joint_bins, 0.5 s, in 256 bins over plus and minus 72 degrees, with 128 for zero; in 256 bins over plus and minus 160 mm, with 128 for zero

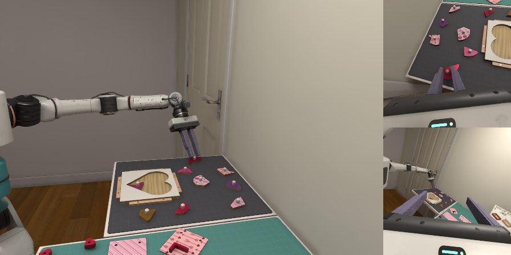R joints 43 31 17 120 -73 87 -27, 403 -157 319, 30 95 -7, 92 -27 27, 128. L joints 74 78 -64 50 -68 75 -58, 518 640 32, 54 -26 -80, -43 -90 1, 24. Torso joints 205. Base. Camera 974 -218 435, -46 84 -28, 87 49 3

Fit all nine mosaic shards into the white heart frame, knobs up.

128 128 128 128 128 128 128 255 131 128 122 128 130 126 128 47 127 128 128 128
